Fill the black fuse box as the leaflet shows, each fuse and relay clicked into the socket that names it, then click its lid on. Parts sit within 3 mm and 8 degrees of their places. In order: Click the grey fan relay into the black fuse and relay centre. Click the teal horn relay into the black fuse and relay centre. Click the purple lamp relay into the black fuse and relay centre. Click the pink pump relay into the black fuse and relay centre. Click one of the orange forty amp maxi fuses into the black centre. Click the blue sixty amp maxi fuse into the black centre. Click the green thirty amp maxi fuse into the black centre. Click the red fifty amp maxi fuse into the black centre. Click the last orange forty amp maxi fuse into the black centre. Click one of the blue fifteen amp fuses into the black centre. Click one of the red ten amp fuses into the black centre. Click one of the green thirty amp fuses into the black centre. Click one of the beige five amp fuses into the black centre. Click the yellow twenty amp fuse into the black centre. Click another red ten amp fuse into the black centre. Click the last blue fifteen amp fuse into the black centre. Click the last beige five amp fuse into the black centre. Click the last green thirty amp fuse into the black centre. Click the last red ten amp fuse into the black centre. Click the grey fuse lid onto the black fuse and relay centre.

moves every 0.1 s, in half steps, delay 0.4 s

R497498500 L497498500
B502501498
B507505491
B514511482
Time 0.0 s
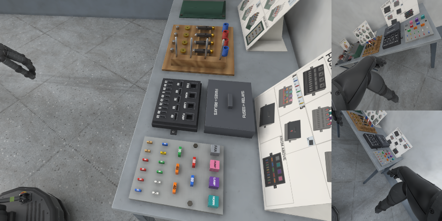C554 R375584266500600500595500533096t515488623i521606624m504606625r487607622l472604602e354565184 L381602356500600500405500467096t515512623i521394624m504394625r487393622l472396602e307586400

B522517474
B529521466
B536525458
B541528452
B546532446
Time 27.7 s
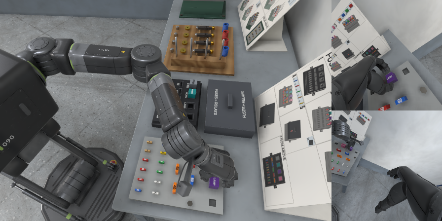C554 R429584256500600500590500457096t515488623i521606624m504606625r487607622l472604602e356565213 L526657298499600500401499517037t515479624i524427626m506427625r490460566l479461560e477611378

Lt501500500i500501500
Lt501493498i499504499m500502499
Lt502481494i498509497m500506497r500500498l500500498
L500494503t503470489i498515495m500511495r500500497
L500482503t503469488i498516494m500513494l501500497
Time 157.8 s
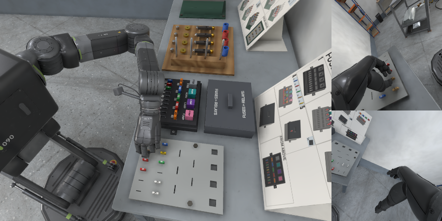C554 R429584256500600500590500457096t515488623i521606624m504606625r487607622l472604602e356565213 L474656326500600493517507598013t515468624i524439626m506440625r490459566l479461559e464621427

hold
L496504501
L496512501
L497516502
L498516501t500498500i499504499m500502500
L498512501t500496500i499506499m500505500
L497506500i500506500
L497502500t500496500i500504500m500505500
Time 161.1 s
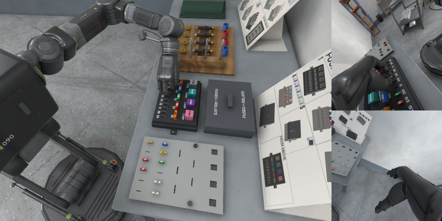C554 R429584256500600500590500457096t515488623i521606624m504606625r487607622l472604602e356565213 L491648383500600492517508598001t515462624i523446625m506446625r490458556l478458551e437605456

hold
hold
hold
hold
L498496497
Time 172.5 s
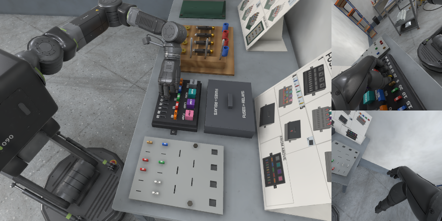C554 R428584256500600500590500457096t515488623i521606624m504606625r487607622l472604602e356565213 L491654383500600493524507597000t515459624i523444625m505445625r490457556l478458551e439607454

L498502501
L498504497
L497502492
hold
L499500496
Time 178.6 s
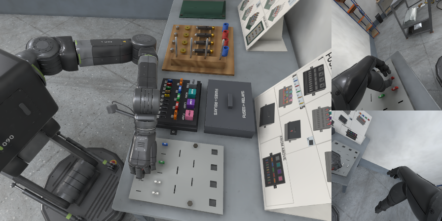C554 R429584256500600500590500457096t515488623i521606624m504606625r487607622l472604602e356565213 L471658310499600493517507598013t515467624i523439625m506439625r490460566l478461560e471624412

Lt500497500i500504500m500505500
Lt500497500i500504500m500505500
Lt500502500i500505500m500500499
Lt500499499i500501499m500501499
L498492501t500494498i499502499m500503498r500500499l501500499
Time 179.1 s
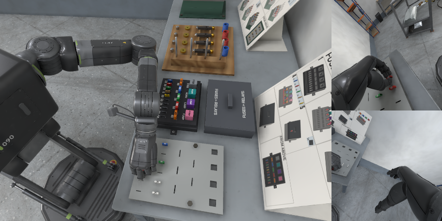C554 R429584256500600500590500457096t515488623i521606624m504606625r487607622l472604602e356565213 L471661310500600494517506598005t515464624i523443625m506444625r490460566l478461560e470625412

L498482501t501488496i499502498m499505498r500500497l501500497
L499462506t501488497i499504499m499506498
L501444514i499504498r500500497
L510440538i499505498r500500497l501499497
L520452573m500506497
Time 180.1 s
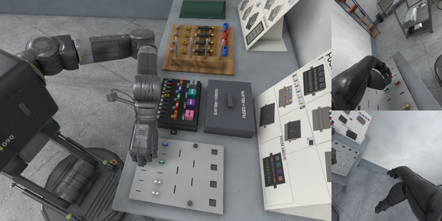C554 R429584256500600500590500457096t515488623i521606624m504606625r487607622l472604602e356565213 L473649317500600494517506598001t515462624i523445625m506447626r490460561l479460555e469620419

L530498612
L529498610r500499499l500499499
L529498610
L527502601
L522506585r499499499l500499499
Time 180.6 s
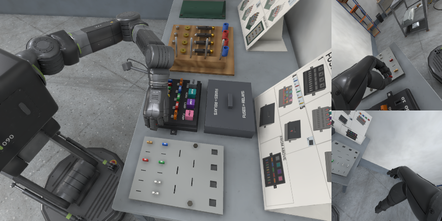C554 R429584256500600500590500457096t515488623i521606624m504606625r487607622l472604602e356565213 L482648346500600493517507598001t515462624i523445625m507447625r490459557l479460552e455615441

L517510563
L509514537
L504514518
hold
hold
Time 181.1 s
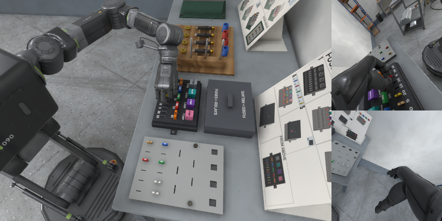C554 R429584256500600500590500457096t515488623i521606624m504606625r487607622l472604602e356565213 L489648373500600493517507598001t515462624i523445625m507447625r490458556l478459551e442608453

hold
hold
hold
L498498497
hold
L498498497
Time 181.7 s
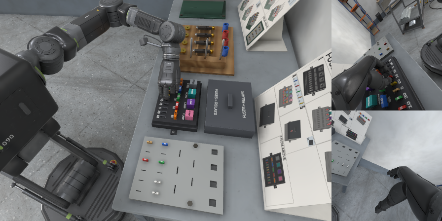C554 R429584256500600500590500457096t515488623i521606624m504606625r487607622l472604602e356565213 L491651378500600493517507598001t515462624i523445625m507447625r490458556l478458551e440607454

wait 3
L499504498500508500500t501485494i499507497m499508495
L499510498499514498500t502482493i499508497m499510495r500499500
L497512500500512500500i498509497
L497510500
L497508500m498511495
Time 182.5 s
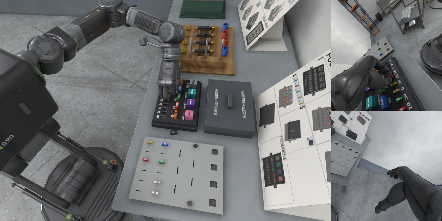C554 R429584256500600500590500457096t515488623i521606624m504606625r487607622l472604602e356565213 L491651378500600493517507598001t515462624i523445625m507447625r490458556l478458551e440607454

L497508500
L498512501
L500514503
hold
hold
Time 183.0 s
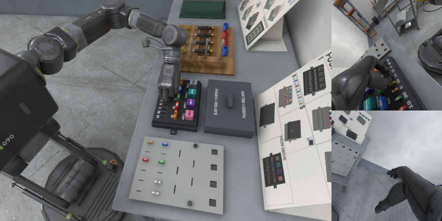C554 R429584256500600500590500457096t515488623i521606624m504606625r487607622l472604602e356565213 L490654378499600493524507597000t515461624i523446625m507447625r490457556l478458551e441609453

hold
L500514503t502480492i499509496m500511494
L500518503i499510496
L500522503
L500524503t501479491
L498522504
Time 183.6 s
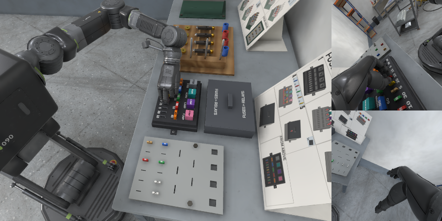C554 R428584256500600500590500457096t515488623i521606624m504606625r487607622l472604602e356565213 L490655378499600493524507597000t515461624i523446625m506447625r490457556l478458551e441609453

hold
hold
L500510503t501489496i498505498m499505498
L500500500t500500501i500501500m500501500
L499500498t500501500i500499500m500499500
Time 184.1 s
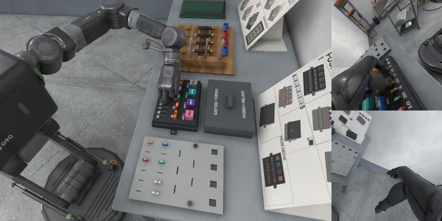C554 R428584256500600500590500457096t515488623i521606624m504606625r487607622l472604602e356565213 L490655378500600492524507597000t516462624i525447625m508448624r490457556l478458551e441609453

L498498497t500501500i500498500m500499500
L498486497t500502499i500498499m500498499
L498474491t500503500i500497500m500498500
L498468471499498498500t500504500i500497500m500497500
L496472444t500503500i500496500m500495500r500501502l500501501e526504482
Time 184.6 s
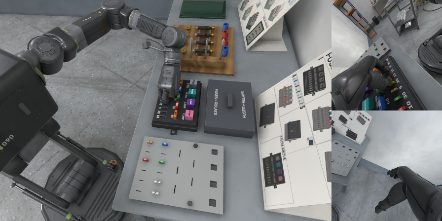C554 R429584256500600500590500457096t515488623i521606624m504606625r487607622l472604602e356565213 L491655377499600493524507597002t516463624i525446625m508447625r490457556l478458551e442609453

L497480418500496500500t499501500m499495500r500503503l500501504e542514466
L497490403r500502506l501502506
L495498397500496500500i499499501m499498501r500500505l500500504
L495502397r500500503l500500502
L496504398500496500500r500500502l500500502
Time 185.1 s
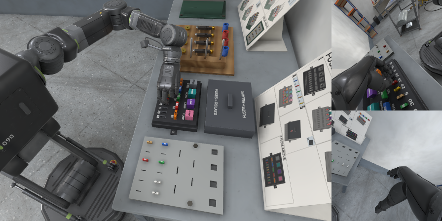C554 R429584256500600500590500457096t515488623i521606624m504606625r487607622l472604602e356565213 L490650372500600493523507597010t516467624i525442625m508443624r490457556l478458551e444610451

L496508401m499500500r500500502
L497514416497496500500r500500502e537516447
L496522434499496498500r500500502l501500501
L496524463l501500501
L496520482499498498500
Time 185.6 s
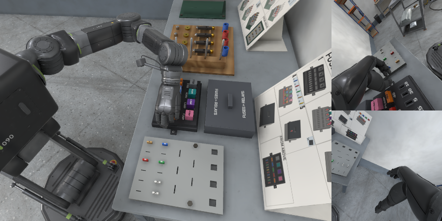C554 R429584256500600500590500457096t515488623i521606624m504606625r487607622l472604602e356565213 L490650346499600494520506598013t515467624i524439626m507439625r490459562l478460556e458616436

L498512497r500501501l500501501
hold
hold
hold
hold
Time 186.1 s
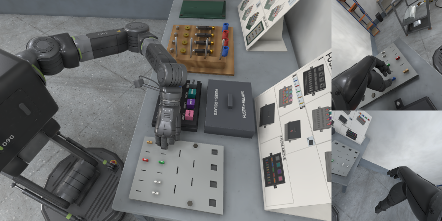C554 R429584256500600500590500457096t515488623i521606624m504606625r487607622l472604602e356565213 L489655331500600493518507598013t515467624i524439626m506439625r490459565l479460559e464620427

hold
L500498503
hold
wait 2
L496506501
L496512501
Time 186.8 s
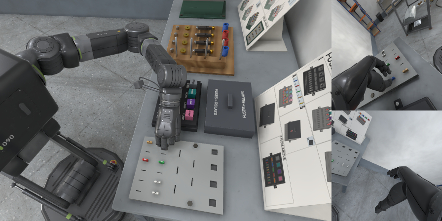C554 R429584256500600500590500457096t515488623i521606624m504606625r487607622l472604602e356565213 L489656332500600493518507598013t515467624i524439626m506439625r490460566l478461559e464620427

L496516501
L498516501t500498500i500504499m500502500
L498514501t500496500i500506499m500505500
L498508501i500506500
Lt500496500m500505500
L497498500500500500500t500497500i500504500m500505500
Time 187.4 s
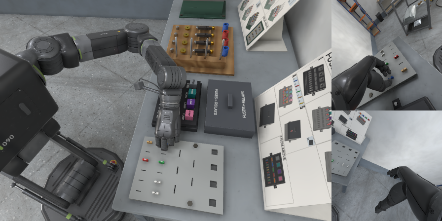C554 R429584256500600500590500457096t515488623i521606624m504606625r487607622l472604602e356565213 L489658332500600493518507598013t515467624i524439626m506439625r490460566l478461559e464621428

Lt500498500i500505500m500505500
Lt500498499i500502499m500501499
Lt501492497i499503498m500502498r500499498l501500498
L498494501t501488495i498504497m500503497r500500497
L500484500t501489496l501499497
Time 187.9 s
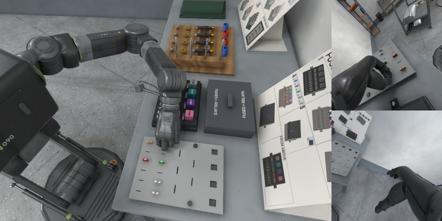C554 R429584256500600500590500457096t515488623i521606624m504606625r487607622l472604602e356565213 L489661332500600493517507598003t515463624i524446626m506445626r490460566l478461559e463622428

L500466503t501490497i498506498m499505498r500500497
L497448510r500500497l501499497
L498444532
L499450562r500500497l500500498
L500466590l500500498
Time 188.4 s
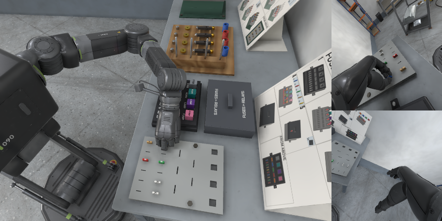C554 R429584256500600500590500457096t515488623i521606624m504606625r487607622l472604602e356565213 L489659332500600493518507598001t515461623i524446625m507445625r490460563l479461557e463622428

L500482600
L501494604r500499498l500499498
L499500605
L499502595
L499506580r500499498l500499499
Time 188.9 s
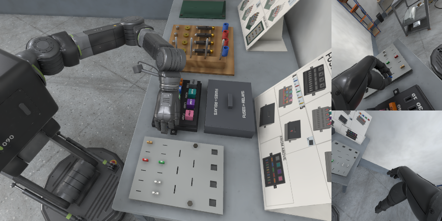C554 R429584256500600500590500457096t515488623i521606624m504606625r487607622l472604602e356565213 L489648343500600493517507598001t515462624i523446626m506446625r490460559l479460554e459616436

L499510557
L499514534
L500514516r499498499
hold
hold
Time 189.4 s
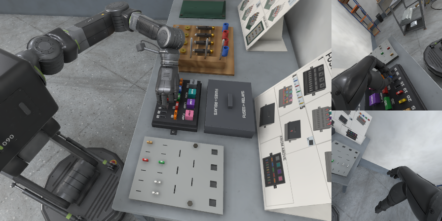C554 R429584256500600500590500457096t515488623i521606624m504606625r487607622l472604602e356565213 L489648368500600493517507598001t515462624i523446626m506446625r490459557l478459552e445610450

hold
hold
hold
hold
hold
hold
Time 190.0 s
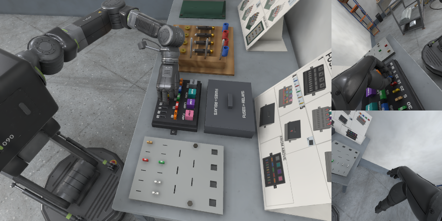C554 R429584256500600500590500457096t515488623i521606624m504606625r487607622l472604602e356565213 L490651373500600493518507598001t515462624i523446626m506446625r490457556l478458551e442609452

L496504498500496500500t501485495i499509497m500507497
L495510497500494500500t502483494i498510496m500508496
L494512499t502482493m500509495
L497510500i498511496
L497510500
L497510500
L498510501
L498512501
hold
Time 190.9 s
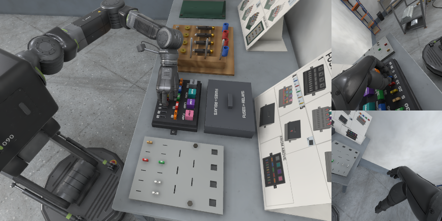C554 R429584256500600500590500457096t515488623i521606624m504606625r487607622l472604602e356565213 L489654373500600493515507599000t515461624i524447626m507446625r490457556l478458551e441608453

hold
hold
L500512503t503480492i496510495m499509496
L500518503t503479492i496511495
L500520503i496512495
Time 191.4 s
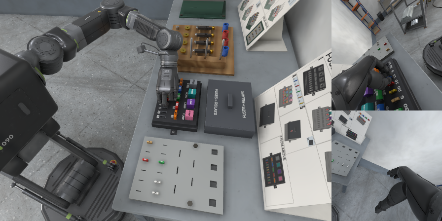C554 R428584256500600500590500457096t515488623i521606624m504606625r487607622l472604602e356565213 L489655373500600492515507599000t515461624i525448626m507446624r490457556l478458551e441609453

L500522503m498510496
L500520503
hold
hold
L501508502t502484494i497509496m500508496
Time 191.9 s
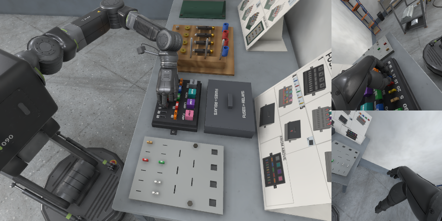C554 R428584256500600500590500457096t515488623i521606624m504606625r487607622l472604602e356565213 L489655373500600492515508599000t515461624i525447626m507446624r490457556l478458551e441609453

L502498499t501495498i499503499m500503499
L500496497t500501500i500499500m500499500
L499494496t500501500i500499500m500499500
L498482494t500501500i500498500m500498500
L496470488t500502500i500498500m500498500
L487468464t500504500i500494500m500496500r500501501l500501501
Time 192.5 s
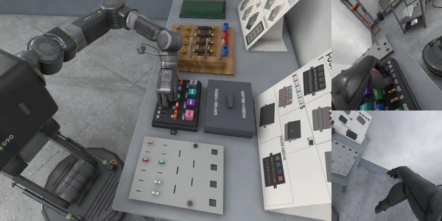C554 R429584256500600500590500457096t515488623i521606624m504606625r487607622l472604602e356565213 L489655373500600493515507599001t514462624i525446626m505445625r490457556l478458551e441609453

L476474437i499494500r500501502l500500503e526504482
L469484412500502500500t501502500m501497500r500502506l500501503e541514468
L465494398t501501500r500501504l501502506e549522459
L460504391500502500500i500500499r500501506
L460508391r500501505l500500503
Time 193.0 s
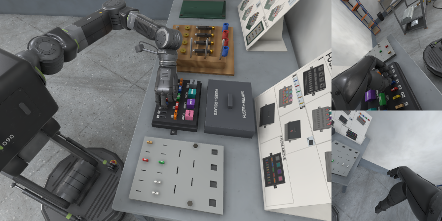C554 R429584256500600500590500457096t515488623i521606624m504606625r487607622l472604602e356565213 L488651368500600493515507599009t514465624i525442626m505442625r490457556l478459551e443609452

L466514409l500500502
L472522430
L482524458499502498500r500500501
L489524480l501500501
L496514495
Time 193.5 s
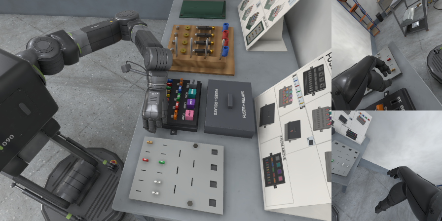C554 R429584256500600500590500457096t515488623i521606624m504606625r487607622l472604602e356565213 L478651342499600493516507598012t515467624i524439625m506440625r490460564l478460558e455615440

hold
hold
hold
hold
hold
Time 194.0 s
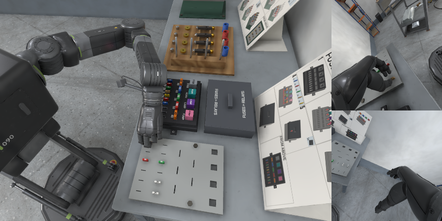C554 R429584256500600500590500457096t515488623i521606624m504606625r487607622l472604602e356565213 L475656334500600493517507598013t515467624i524439625m506440625r490460566l479461559e460619434

L498498501
hold
L498498501
hold
L498498501
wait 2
L496504501
L496512501
L496516501
L498516501t500498500i500501500m500502500
L498512501t500496500i500503500m500505500
L500508500
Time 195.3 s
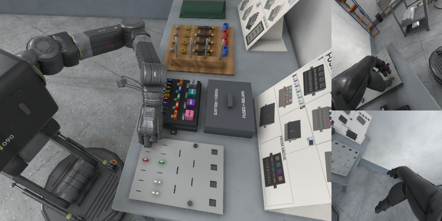C554 R429584256500600500590500457096t515488623i521606624m504606625r487607622l472604602e356565213 L475657334500600493517507598013t515467624i524439625m506440625r490460566l479461559e460619434

Lt500496500i500504500m500505500
L497500500t500496500i500504500m500505500
Lm500505500
Lt500501500i499504500m500500499
Lt500497499i499500500m500502499
